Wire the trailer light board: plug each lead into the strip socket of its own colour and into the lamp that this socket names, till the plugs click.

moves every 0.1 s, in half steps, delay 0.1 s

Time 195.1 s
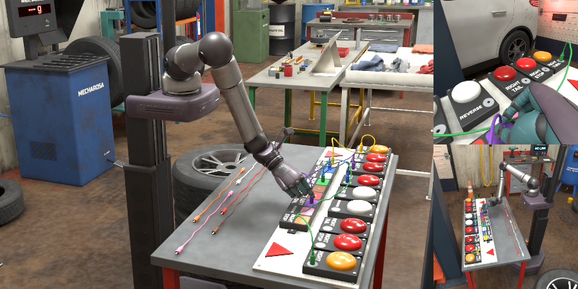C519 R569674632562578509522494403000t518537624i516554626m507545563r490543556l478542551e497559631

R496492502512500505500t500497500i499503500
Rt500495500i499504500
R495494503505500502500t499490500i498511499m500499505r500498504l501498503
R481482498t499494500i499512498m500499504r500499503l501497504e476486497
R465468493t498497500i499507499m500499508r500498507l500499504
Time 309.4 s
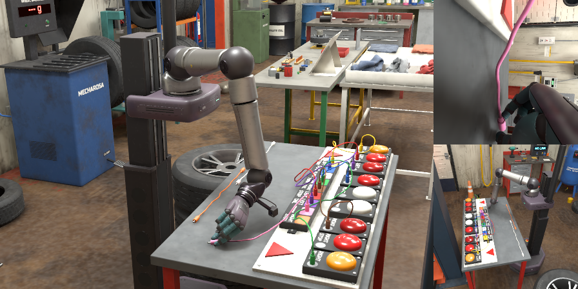C519 R496689588425563481513486402007t510531624i516562625m506543574r490540566l478539560e512572636

Ri501495500
Rt506505501i501494500
Rt506507500i501492499
Rt506508500i501492499
R495504503t505504500
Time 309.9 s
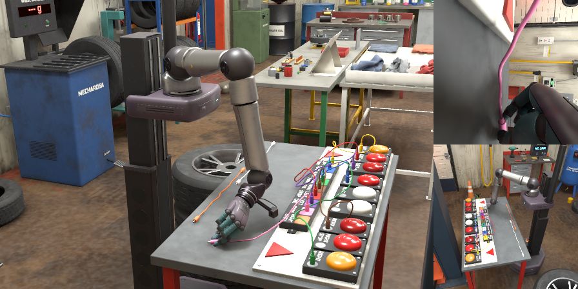C519 R496689587425563480513485402002t510535625i515559627m506543574r490540566l478539560e513572636

R495496503t506511496i502486495m500500499r500500499l501500499
R495484503t507520492i504477490m500500497r500500497l501500497
R496470502t507527489i506471486
R499462503m500500497r500500497l501500497
R498460501t507522492i499478490m500500497r500500497l501501498
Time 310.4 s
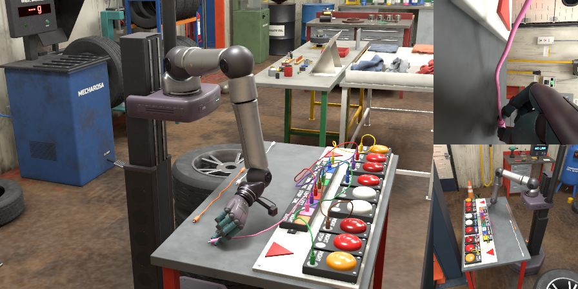C519 R496686587425564481513486402000t508537624i519555626m506544571r490540563l479539557e512568636

R498468501t510515495i501485494m500500497l501501498
R496480502t511512497i501489496m500500497r500500497l500500498
Rm500500497l500500498
Rt508514496m500500497r500501497l500500498
Rt504515496m500500497l500501498
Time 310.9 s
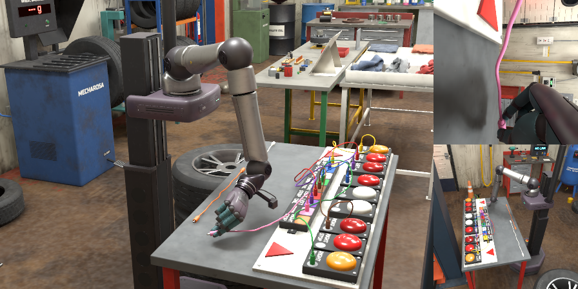C519 R496682587425564481513486402001t513534625i516557626m507544567r490540559l479540553e511564637

hold
R501496502t502515495m500501498r499501498l500501499
R507484505501498493500
R515470508503494483500
R527454513505492470500m500500499r500502499l500501499
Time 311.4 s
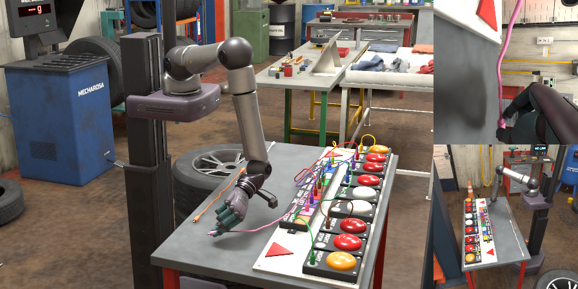C519 R496681588426565481514486402001t513535625i516557626m507545564r490541556l478541552e511562637

R539444518509488460500
R552436523510488454500
R562432529511486452500
R575428532513486451500t501515495e441402526
R583428536513486451500e442410527
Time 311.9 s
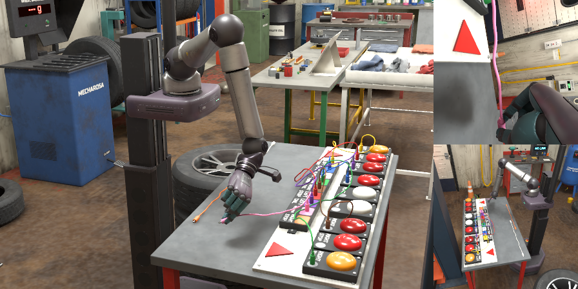C519 R507670591449584480518487402001t513535625i516557626m507545563r490543556l478542551e502542641

R595428537513486451500e446418530
R601430540514486452500t504517494i503484494e451428532
R609432541516486452500t504514496i502487496
R613434546516486452500
R618438546516486452500t504515496i502485495
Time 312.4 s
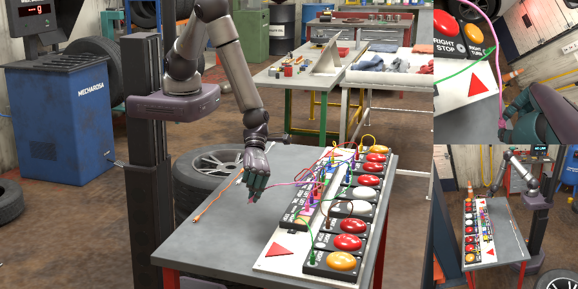C519 R528657599481597485523490403000t510536624i516557626m507545563r490543556l478542551e492528647

R620444546516486452500t504513496i502486495
R622454545517486453500e472490498
R621462544518486452500t504514496e471506483
R618478543518486452500i502487495e470528464
R613496541518486452500t505517494i503485494e469554444
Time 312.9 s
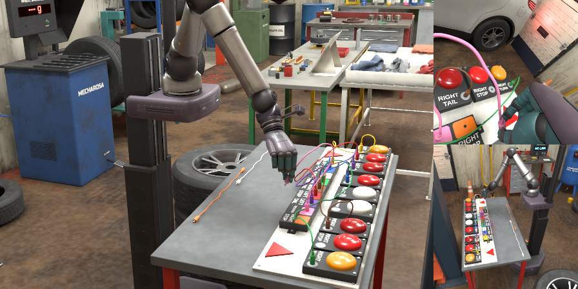C519 R553647608514599496530492405001t510535624i516557626m507545563r490543556l478542551e487526646

R606520540518486452500t505520493i503483493e463588422
R597544536520486452500t505522492i503480492e454626405
R583574530521486453500t506524491i504478490e445668396
R565596523519488454500t507526490i505475489
R547604517515492463500t507527489i505474488
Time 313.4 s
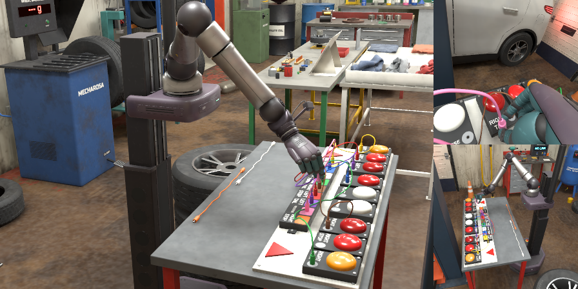C519 R575654616544589512537495407000t509536624i516556626m507545563r490543556l478542551e479550629

R529598512511494474500t508527489
R515578508i505475488
R508556507
R503534505t509520494i503481492
R499516503499500498500t509513497i502487496
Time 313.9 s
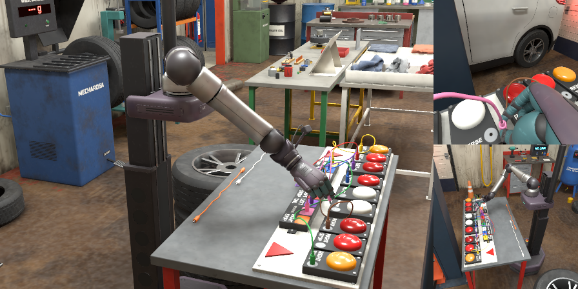C519 R581670618555581520540495408000t507536624i516555626m507545563r490543556l478542551e474573623

hold
Rt508514496i502486495
Rt507516496
hold
hold
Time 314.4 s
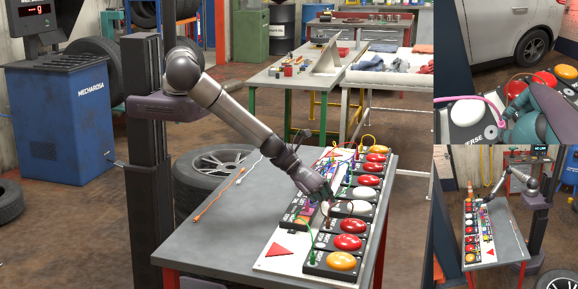C519 R581672618556581519539495408001t510535625i517556626m507545563r490543556l478542551e474575622

hold
hold
hold
R506502504504500503500
R514504506509500504500
R522506507514500506500
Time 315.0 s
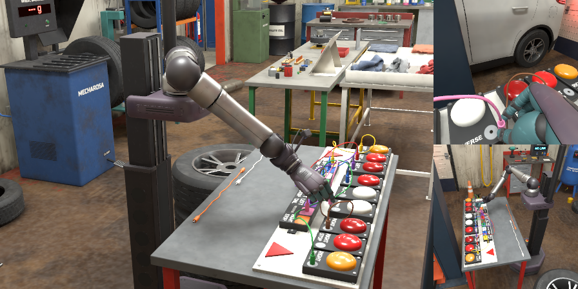C519 R581672618555581520540496408001t511535625i517556626m507545563r490543556l478542551e475574623

R525508510517502507500
R522508509516502505500
R517506507513502504500
R509506504
R505506504
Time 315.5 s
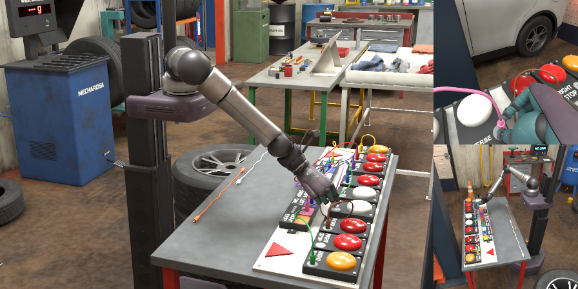C519 R586674620552580528539507408001t511535625i517556626m507545563r490543556l478542551e483570624

hold
hold
hold
hold
hold
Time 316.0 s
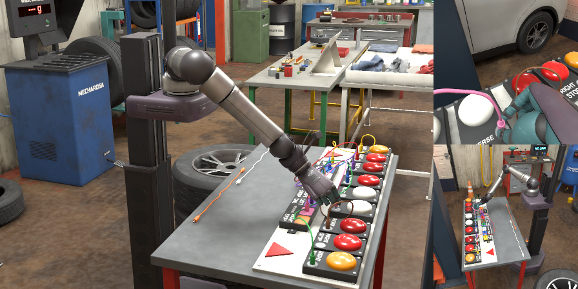C519 R586675620552580529539508408001t511535625i517556626m507545563r490543556l478542551e483571624

hold
R498498501
R498498501498500501500
R498504501
R498512501
R499518503495498498500
R497516504491498496500
R497514504t504519494i502483494
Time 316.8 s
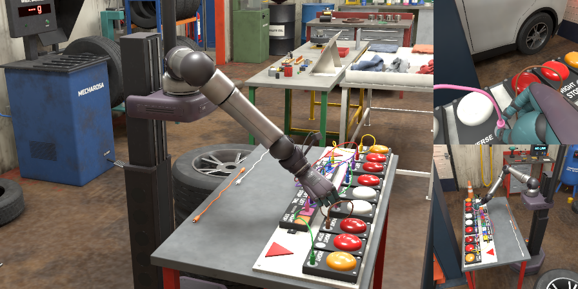C519 R586676620552581527539506408001t513534625i517556626m507545563r490543556l478542551e483573624

R497512504495500498500t503522492i503480492e491528496
Rt503524491i504477491e492516497
Rt503527490i505475489
Rt503529488i505472487
Ri506471486
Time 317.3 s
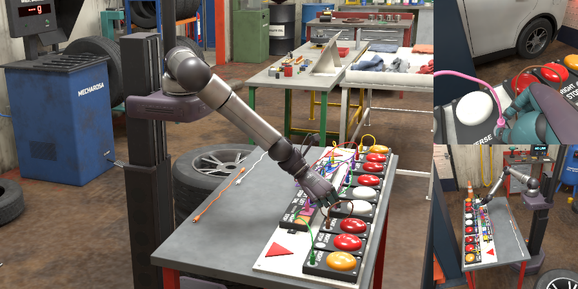C519 R586676620553581525539503408000t513535625i516556626m507545563r490543556l478542551e481576623

R499506503499500498500t501515495i502485494
R497504504498500496500t501500500i499500500
R497500504497500495500t501498500i500503500
R496498506499500494500t500496500i499505500
R498486505499500494500t500491499i499510499m500500502r500499502l500499501
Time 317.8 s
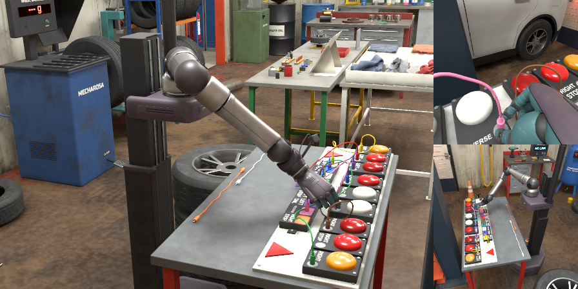C519 R586677620555580524539501408005t514532625i516559626m507545563r490543556l478542551e479579623

R498472505t501492499i499510499m500497504r500497503l501497503
R497468504t501497499i499506499m500499507r500498506l500499504
R498474501499500498500t501501500i500501500m500500504r500499504l500499503
Rm500500503l501499506
Ri500498500m500500502r500500502
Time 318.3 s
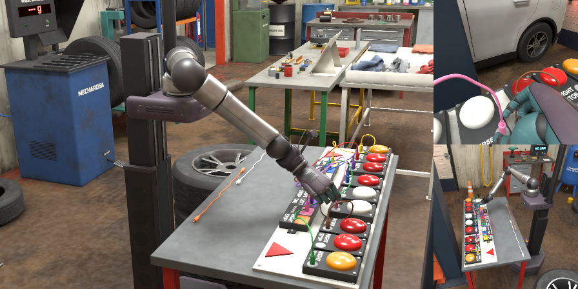C519 R586672620556579524539500408014t514527625i515567626m507543569r490541561l478539556e477576623

Rr500500502
Rm500500502r500500502
Rm499500502r500500502
Rt501506500i501494500m499501504r500500503
hold
R500500500t500506500i500494500
Rt500505500i501494500
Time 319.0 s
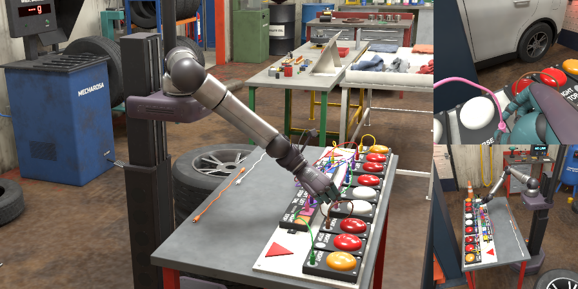C519 R586672620557579524539500408006t515532625i516561626m506544574r490540566l479539559e477576623

Rt500505500i501494500
R498498501t500505500i501494500
Rt500502499i500497499
Rt500506497i501493497m500500498r500500498l500500499
Rt500509496i501491496m500500497r500500497l500500497
